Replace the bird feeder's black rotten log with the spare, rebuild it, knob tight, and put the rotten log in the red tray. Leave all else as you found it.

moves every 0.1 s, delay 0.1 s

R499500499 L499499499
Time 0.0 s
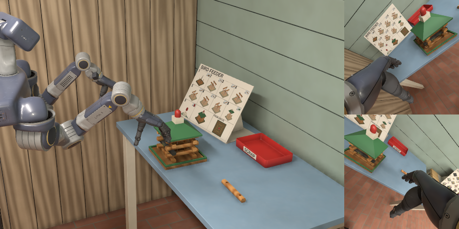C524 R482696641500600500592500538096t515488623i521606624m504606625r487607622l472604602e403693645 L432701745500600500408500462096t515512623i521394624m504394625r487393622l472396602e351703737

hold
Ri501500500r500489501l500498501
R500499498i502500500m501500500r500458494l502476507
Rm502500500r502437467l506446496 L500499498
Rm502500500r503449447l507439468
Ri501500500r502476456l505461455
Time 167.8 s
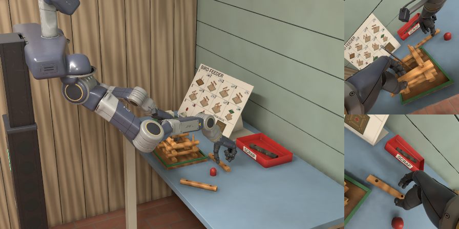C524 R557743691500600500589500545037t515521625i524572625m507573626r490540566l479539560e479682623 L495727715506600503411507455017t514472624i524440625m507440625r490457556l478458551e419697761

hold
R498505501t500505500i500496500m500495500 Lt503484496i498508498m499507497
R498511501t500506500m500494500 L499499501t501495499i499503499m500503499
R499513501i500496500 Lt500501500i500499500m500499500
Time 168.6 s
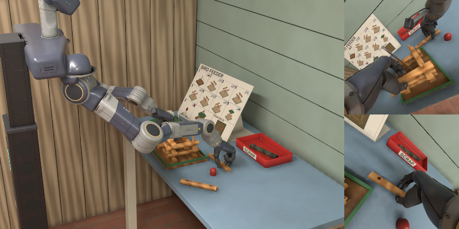C524 R557749691500600500589500545021t515528625i524565625m507563626r490540566l479539560e478684625 L496725715506600503411507455023t514475624i524437625m507437625r490457556l478458551e419697761

R499500500500499500500t500500499m499499499 L499472503t500504500i500491500r500501504l500501503
L499477506500503500500t501502500r500502507l501502506
Rt501511498i499498499m499495498r500500499l500500499 L500485510500507500500r500501504
Rt502519495i499495498m500491497r500500497l500500497 L501493516500512500500r500500504l500500503
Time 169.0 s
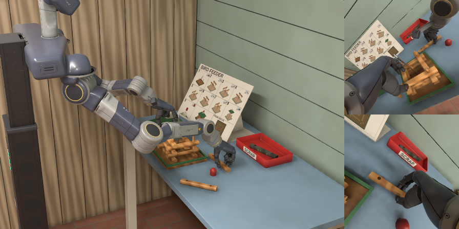C524 R557749691500600500589500546020t515527624i524562625m506563625r490540566l479539560e478684625 L496715717506600503409507458037t515480624i524428626m507428625r490459562l479460556e423693763

Rt502525492i498491497m500489496 L501497522500515500500r500500502l500500502
Rr500500497l501500497 L500499526500517500500r500500502l500500502e479501525
R499498501t502522493r500500497l501501498 L501500527499518500500r500500502e478500525
R499491501i499490497l501501498 L502499527499518499500r500501501e478499523
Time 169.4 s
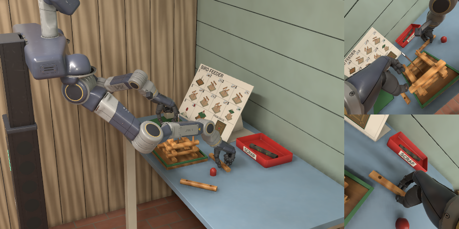C524 R557749691500600500589500546017t515531624i523563625m507562626r490540562l479540556e478684625 L497714728506600501402506484037t515480624i524428626m507427625r490459565l478461559e414694774

R498481502t501521493m499488495r500500497l500500498 L501500526500518499500r500501501
R495471506e505490495 L501501525500518499500
R491463513500501500500r500501497l500500498e507487497 L501503524500518499500
R487458522e509486503 L501505523500518499500
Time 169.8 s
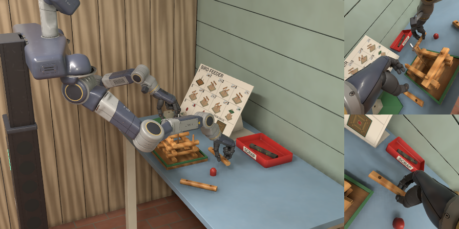C524 R556740693500600500589500546017t515531624i524563625m506562626r490540560l479540554e479682623 L498714738507600499401507508037t515480624i524428626m507427625r490460566l478461559e407693780

R484457527500501500500r500501497l500501498e510485508 L501507522499518500500
R482458529500501500500e511484511 L501510520499517500500
R480459528e511484512 L501513518500517499500
R474466524500501500500r500501499l500501499e508488510 L500516515500518499500
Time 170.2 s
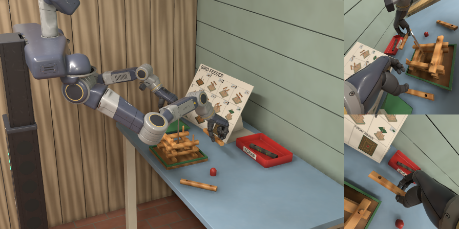C524 R548719707500600500590500544017t515531624i524563625m506562626r490541557l478541552e484674626 L499719748507600496407508537037t515480624i524428626m507427625r490460566l478461559e401691786

R468474519 L500518514500518499500
R460485515500501501500 L500520512500518499500
R456493510r499502499 L500522511500518499500
R461501507 L500523511500518499500
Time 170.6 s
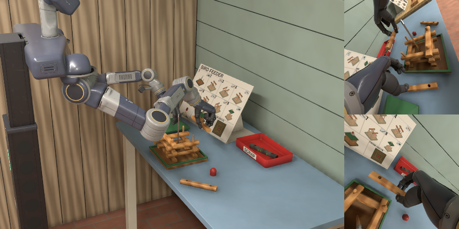C524 R531712713500600500590500543017t515531624i524563625m506562626r490542556l478542551e485674627 L499728754507600494421509561037t515480624i524428626m507427625r490460566l478461559e401690787

R471507504e497506500 L501523510500518499500
R482512502 L500522508500515499500
R491513501500501500500 L500521505500511499500
R496508500 L499520503500506500500
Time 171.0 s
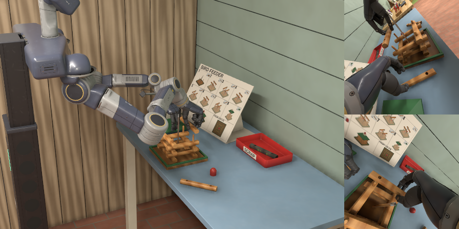C524 R523716715500600500591500542017t515531624i524563625m506562626r490543556l478542551e483676626 L499737757506599492435510576037t515480624i524428625m507427625r490460566l478461559e404690785

L499517501
R499500499 L499509500
L499502500
hold
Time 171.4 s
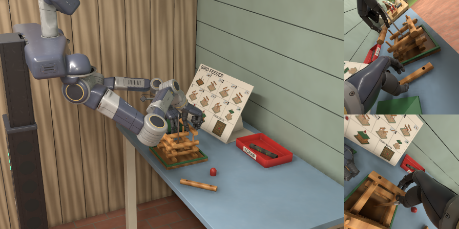C524 R523717715500600500591500542017t515531624i524563625m506562626r490543556l478542551e483678626 L499743758506599492438510578037t515480624i524428625m507427625r490460566l478461559e406691783

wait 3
R500499499
hold
hold
R499500499
hold
hold
R498501500501498498500
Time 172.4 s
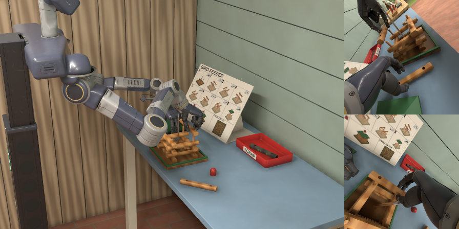C524 R523717714500600500591500542017t515531624i524563625m506562626r490543556l478542551e482678626 L499743758506599492438510578037t515480624i524428626m507427625r490460566l478461559e406691783

R497503501501497497500
R498504500501498498500
R499504500
R499505499t500521493i498489496m500489495
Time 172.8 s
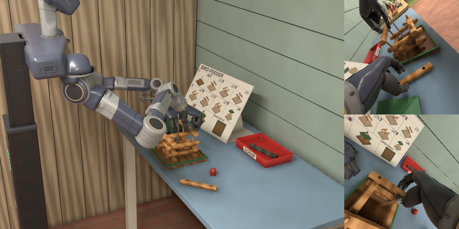C524 R523719715503600501589497544017t515531624i524563625m506562626r490543556l478542551e481679625 L499743758506599492438510578037t515480624i524428626m507427625r490460566l478461559e406691783

R499507500
R499511500
R499515500
R499515499e498504500
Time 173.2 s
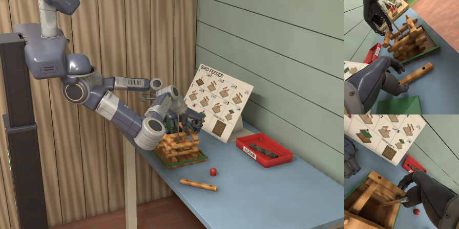C524 R523723715503600502590497544017t515531624i524562625m507562625r490543556l478542551e480681625 L499743758506599492438510578037t515480624i524428626m507427625r490460566l478461559e406691783

R499512499
R499506499
hold
hold
